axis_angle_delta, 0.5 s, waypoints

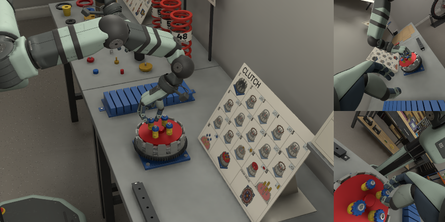R 474 -219 120, 0 -1 -100, -96 27 0, 17, tips 12 26 104, 20 54 105, 5 56 106, -9 37 46. L 458 29 253, -5 -26 -97, -51 84 -20, 29, tips 13 -18 105, 20 -60 105, 5 -60 106, -8 -34 55. Base. Camera 95 -1469 1054, 27 78 -57, 94 -33 -1

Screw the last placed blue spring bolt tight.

right position: 0.0 0.0 0.6; rotation: 0.00 0.00 1.00 12.6; gripper: 2.6; thumb: 0.0 -0.5 0.0; index: 0.0 0.5 0.0; middle: 0.0 0.5 -0.1; ring: 0.0 0.0 0.0
left position: 0.0 0.1 0.0; rotation: -0.99 0.17 0.02 0.1; gripper: 2.9; thumb: 0.0 0.0 0.0; index: 0.0 0.0 0.0; middle: 0.0 0.0 0.0; ring: 0.0 0.0 -0.1
base: 0.0 0.0 0.0
